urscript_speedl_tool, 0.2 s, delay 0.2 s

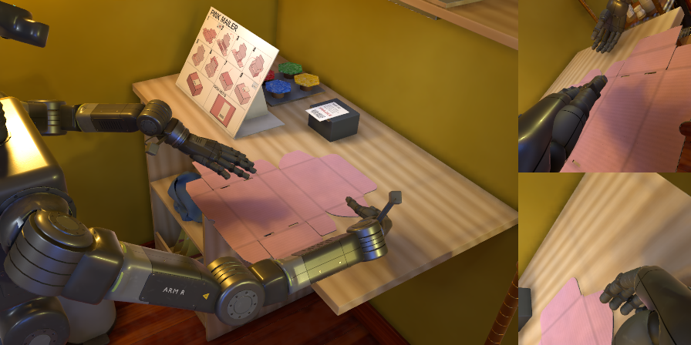R 277 819 1014, -31 16 94, 81 56 17, 60, tips 15 10 124, 21 84 126, 4 84 125, -12 85 122, -28 87 109. L -83 836 1117, 25 97 -2, -95 25 16, 28, tips 57 -103 74, 26 -140 101, 4 -153 102, -18 -145 98, -40 -123 86. Base. Camera 1797, 2 58 81, 100 -4 0

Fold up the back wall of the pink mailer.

speedl(in_tool([0.000, 0.002, 0.000, 0.00, 0.00, 0.00]), a=5) # right
rq_move(96) # right
set_thumb([0.000, 0.000, 0.000]) # right
set_index([0.000, 0.000, 0.000]) # right
set_middle([0.000, 0.000, 0.000]) # right
set_ring([0.000, 0.000, 0.000]) # right
set_little([0.000, 0.000, 0.000]) # right
speedl(in_tool([-0.030, 0.015, 0.165, 0.12, -0.23, 0.33]), a=5) # left
rq_move(184) # left
set_thumb([0.011, 0.003, 0.000]) # left
set_index([0.000, 0.000, 0.000]) # left
set_middle([0.000, 0.000, 0.000]) # left
set_ring([0.000, 0.000, 0.000]) # left
set_little([-0.001, -0.001, -0.007]) # left
set_base([0.000, 0.000, 0.00])
